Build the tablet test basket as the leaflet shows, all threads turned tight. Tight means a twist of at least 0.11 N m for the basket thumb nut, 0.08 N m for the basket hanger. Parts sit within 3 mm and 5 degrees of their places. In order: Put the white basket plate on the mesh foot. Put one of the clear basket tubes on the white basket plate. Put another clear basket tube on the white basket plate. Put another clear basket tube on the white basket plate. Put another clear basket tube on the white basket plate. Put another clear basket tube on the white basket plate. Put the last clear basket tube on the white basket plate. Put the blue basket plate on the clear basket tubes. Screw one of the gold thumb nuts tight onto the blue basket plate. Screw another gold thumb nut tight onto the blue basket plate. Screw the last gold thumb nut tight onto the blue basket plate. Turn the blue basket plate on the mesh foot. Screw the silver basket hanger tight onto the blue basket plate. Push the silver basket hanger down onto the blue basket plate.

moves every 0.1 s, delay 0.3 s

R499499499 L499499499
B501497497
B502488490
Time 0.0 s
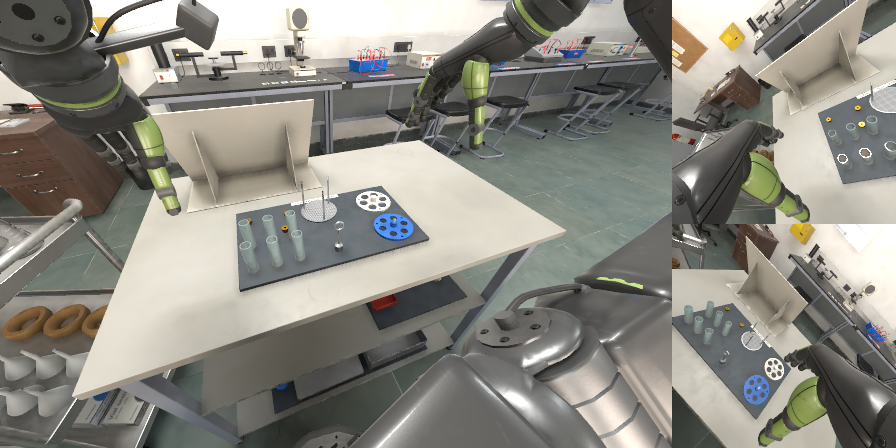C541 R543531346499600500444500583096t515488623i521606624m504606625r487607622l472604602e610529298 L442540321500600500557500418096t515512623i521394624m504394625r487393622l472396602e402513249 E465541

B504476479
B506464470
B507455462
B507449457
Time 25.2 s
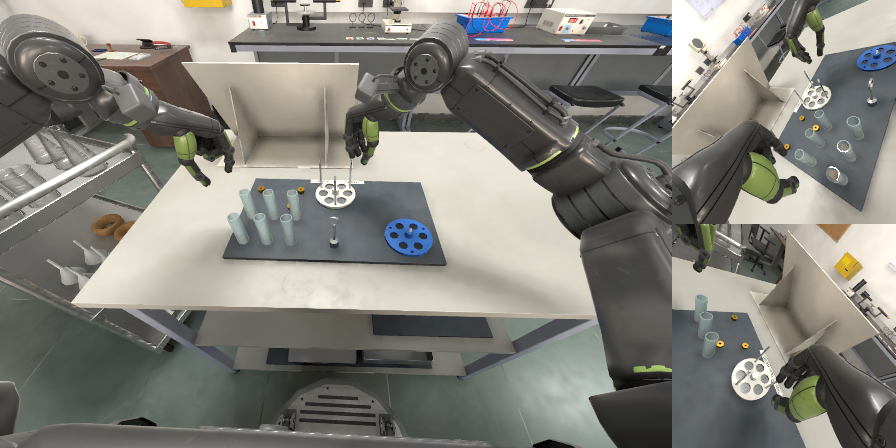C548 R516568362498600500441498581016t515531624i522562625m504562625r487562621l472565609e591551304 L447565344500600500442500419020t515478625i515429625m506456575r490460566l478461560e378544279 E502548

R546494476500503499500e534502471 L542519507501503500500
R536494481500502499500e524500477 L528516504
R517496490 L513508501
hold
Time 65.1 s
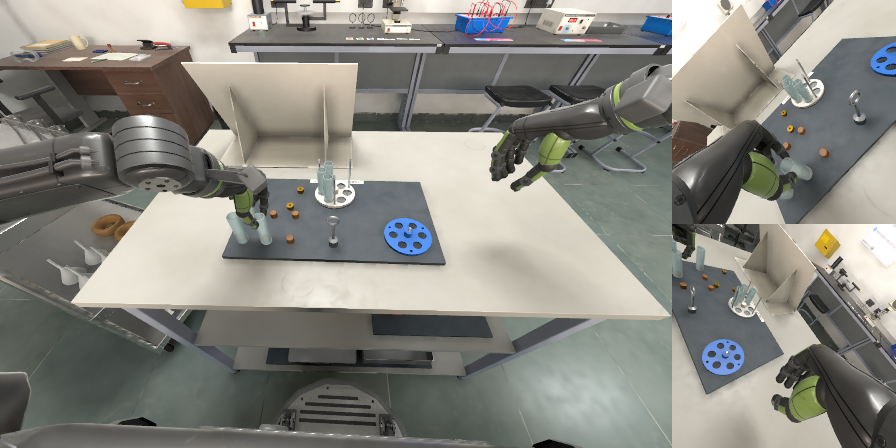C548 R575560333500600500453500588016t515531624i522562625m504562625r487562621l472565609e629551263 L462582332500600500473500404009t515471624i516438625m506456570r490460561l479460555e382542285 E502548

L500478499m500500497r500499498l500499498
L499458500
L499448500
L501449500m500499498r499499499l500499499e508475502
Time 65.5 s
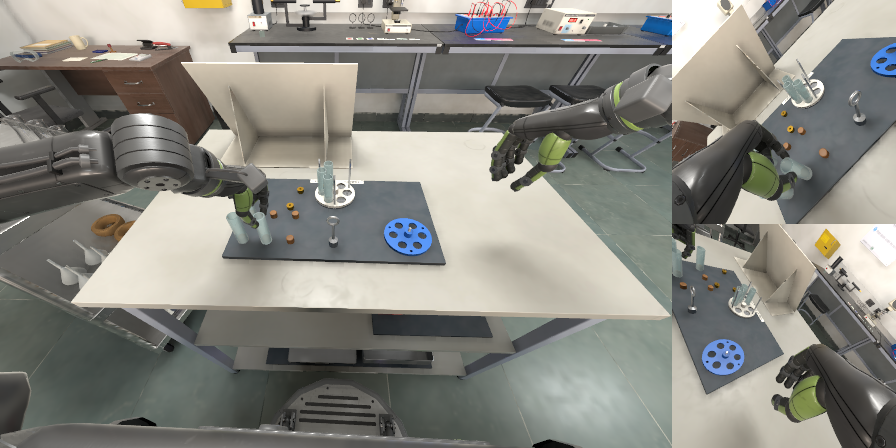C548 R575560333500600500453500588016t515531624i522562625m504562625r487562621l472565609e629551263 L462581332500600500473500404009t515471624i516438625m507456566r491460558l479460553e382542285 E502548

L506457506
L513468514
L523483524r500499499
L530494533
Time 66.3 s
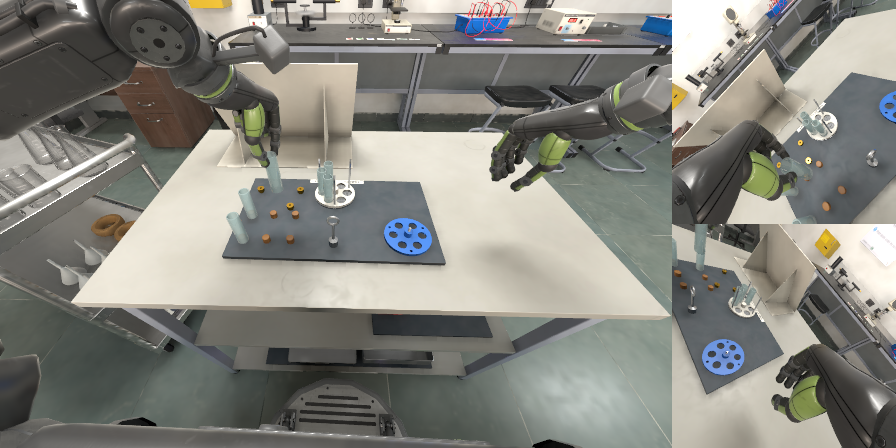C548 R575560333500600500453500588016t515531624i522562625m504562625r487562621l472565609e629551263 L473554344500600500473500404009t515471624i516438625m507455563r490458556l478458551e395528295 E502548

L533500536
L533500537
L534501538
L531501535
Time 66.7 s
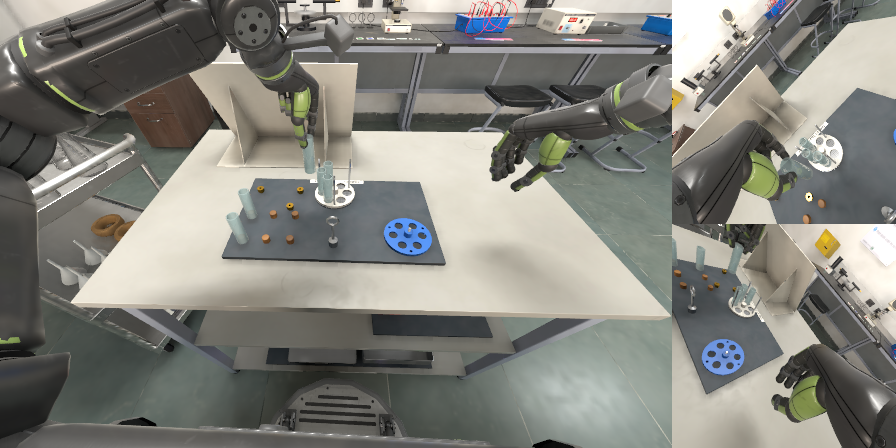C548 R575560332500600500453500588016t515531624i522562625m504562625r487562621l472565609e629551263 L488554360500600499473499404009t515471624i516438625m507455563r490458556l478458551e411526305 E502548

L520502523
L509505510
L501520502
L499535500e493516503
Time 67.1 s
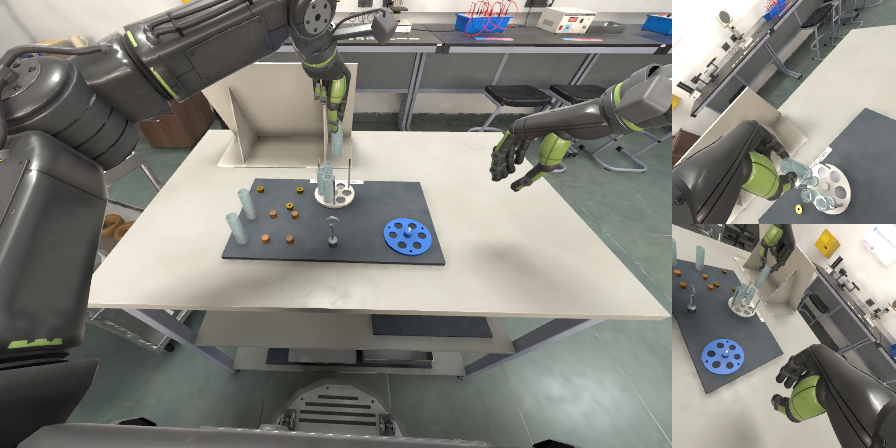C548 R574560332500600500453500588016t515531624i522562625m504562625r487562621l472565609e629551262 L502554375500600499473499404009t515471624i516438625m507455563r490458556l478458551e430526312 E502548

L498543499e491518503
L499541499e493518503
L499533499
L499522498
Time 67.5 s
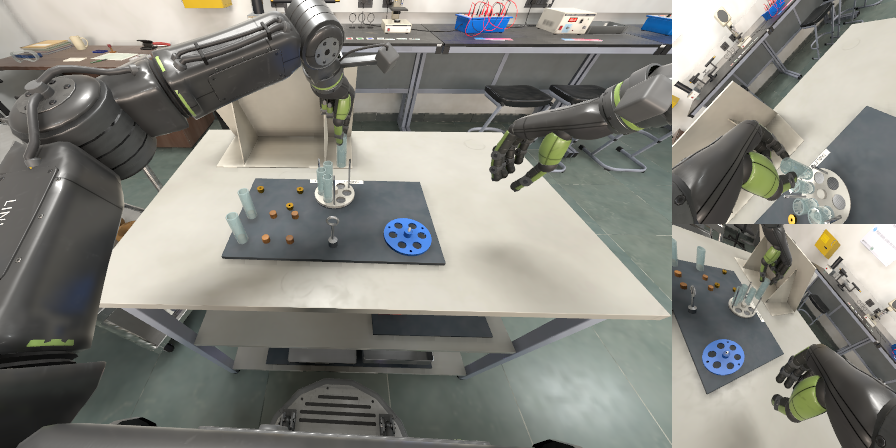C548 R574560332500600500453500588016t515531624i522562625m504562625r487562621l472565609e629551263 L503565377500600500473500404009t515471624i516438625m507455563r490458556l478458551e432530314 E502548

L499510498
L499502499
hold
hold
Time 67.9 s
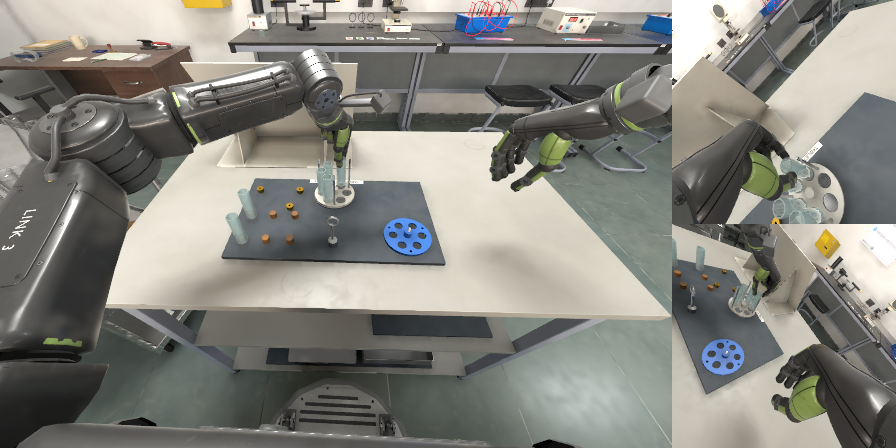C548 R574560332500600500453500588016t515531624i522562625m504562625r487562621l472565609e629551262 L503578377500600500473500404009t515471624i516438625m507455563r490458556l478458551e430537315 E502548

L498500499
L497502499
L497502500
L499501499
L499500499
L499500498t502488497
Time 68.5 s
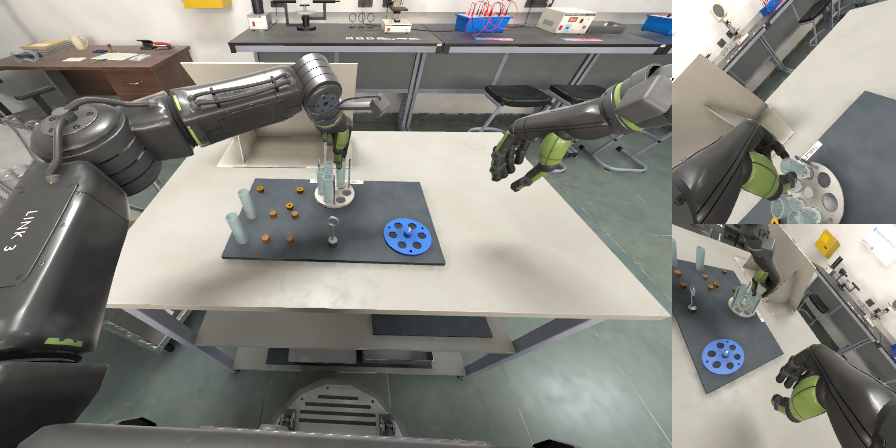C548 R574560332500600500453500588016t515531624i522562625m504562625r487562621l472565609e629551262 L503579377500600500473500404009t515471624i516438625m507455563r490458556l478458551e429538315 E502548

L499501499
hold
L499503499
L499505499
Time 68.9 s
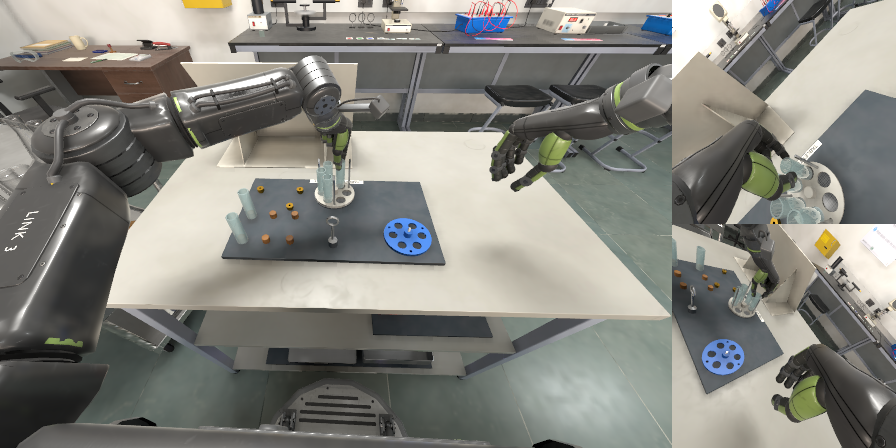C548 R574560332500600500453500588016t515531624i522562625m504562625r487562621l472565609e629551262 L503579377500600500473500404009t515471624i516438625m507455563r490458556l478458551e429538315 E502548

hold
hold
hold
L497501500
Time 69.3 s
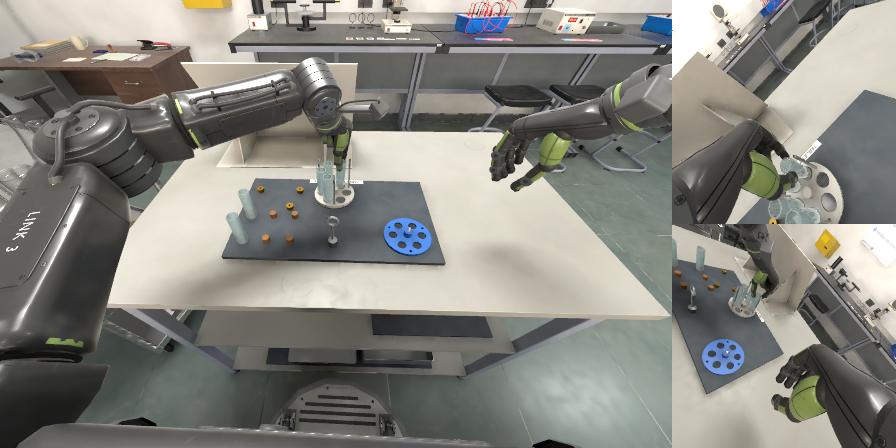C548 R574560333500600500453500588016t515531624i522562625m504562625r487562621l472565609e629551263 L503580377500600501473501404009t516471624i516438625m507455563r490458556l478458551e429538315 E502548

L498498500
L498496499
L499495499
L499495499
hold
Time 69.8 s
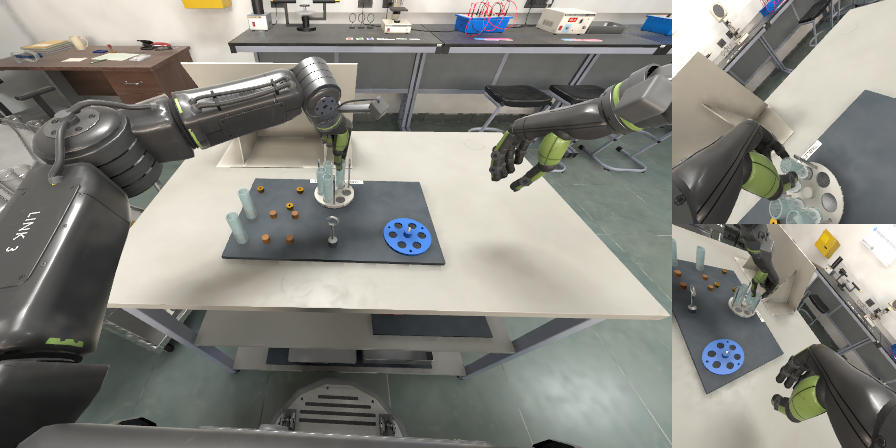C548 R574560333500600500453500588016t515531624i522562625m504562625r487562621l472565609e629551263 L503579377500600500473500404009t516471624i516438625m507455563r490458556l478458551e429538315 E502548

hold
L499498499
hold
hold
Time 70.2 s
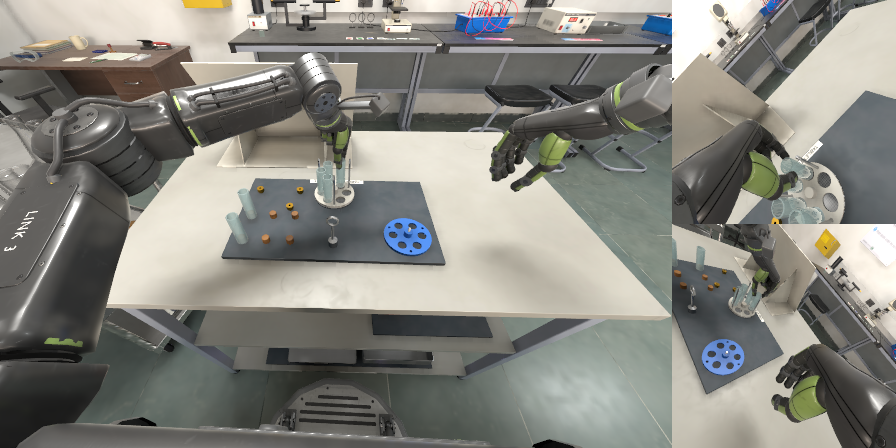C548 R574560332500600500453500588016t515531624i522562625m504562625r487562621l472565609e629551262 L503578377500600500474500404009t516471624i516438625m507455563r490458556l478458551e430538315 E502548

L498500499
L497501500
L497502500
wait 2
L499500498
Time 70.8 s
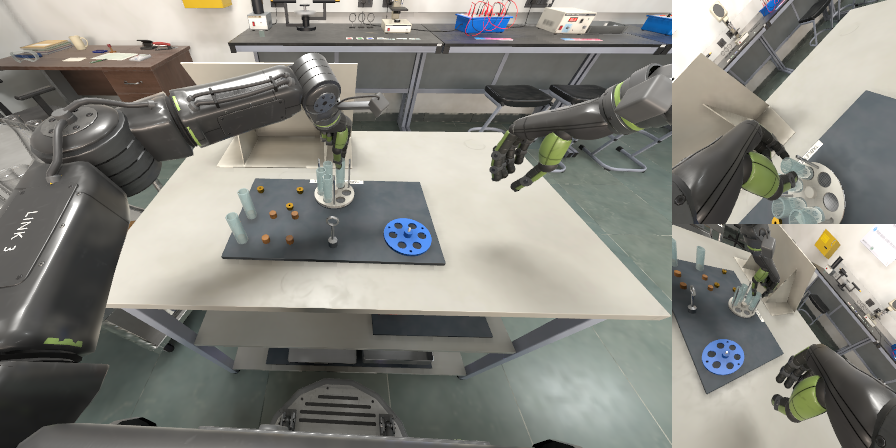C548 R574560332500600500453500588016t515531624i522562625m504562625r487562621l472565609e629551262 L503579377500600500473500404009t516471624i516438625m507455563r490458556l478458551e429538315 E502548

hold
L500500499
hold
L499500500t500488497
